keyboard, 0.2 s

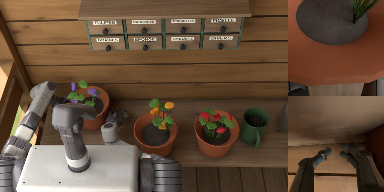R -215 1623 1196, 13 48 87, -99 0 14, 22, tips 0 -21 145, 12 19 147, -12 17 146. L -436 1593 1160, 64 77 -4, 0 -5 -100, 105, tips 0 57 145, 12 -74 142, -12 -56 146. Camera 2260, -4 78 62, 100 5 0

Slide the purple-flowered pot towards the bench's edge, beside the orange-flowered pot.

R> d4 r1 s26 q2 z2 middle 0 1 0 L> d6 s28 e1 x16 index 0 6 0
